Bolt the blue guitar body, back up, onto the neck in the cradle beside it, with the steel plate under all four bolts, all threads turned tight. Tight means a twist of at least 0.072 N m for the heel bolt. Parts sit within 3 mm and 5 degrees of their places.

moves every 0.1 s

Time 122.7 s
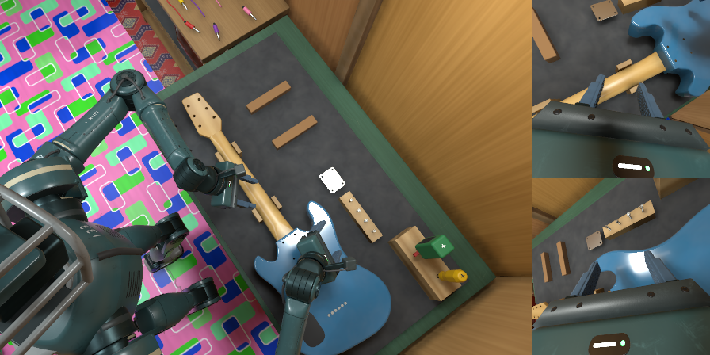C576 R544750273540577550549528417078e504736174 L495756300564576496495499400056e415728361

R500502554490497498500
R500502554490497498500 L500501500500500500500
R501504554491497498500
R502508553491497498500
R506519547490496498500
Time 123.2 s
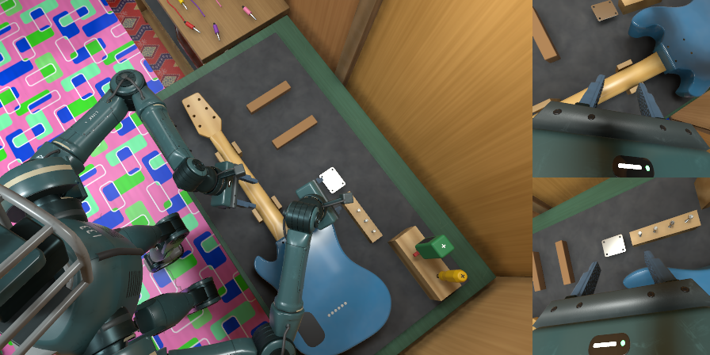C576 R544753301540584537554511417078e507731208 L495756300564576496495499400056e415728361

R509530540490496498500
R510531528492498498500
R508525517495499499500
R505514507
R502506501500499500500
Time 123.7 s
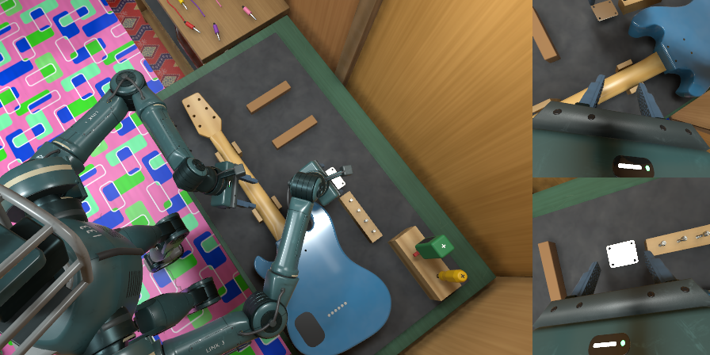C576 R548765312541587529557501418078e502729225 L495756300564576496495499400056e415728361

hold
hold
hold
R504510503500500500497
R507520506
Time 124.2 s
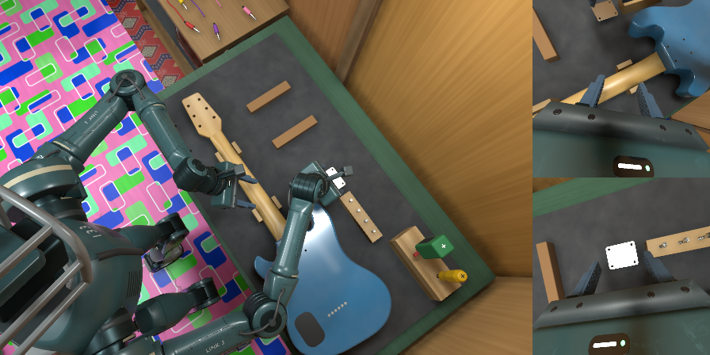C576 R548766312541586530557501418076e502730225 L495756300564576496495499400056e415728361

R509524507499499500500 L500500500
R509522507
R508518505
R505514504
R503507502
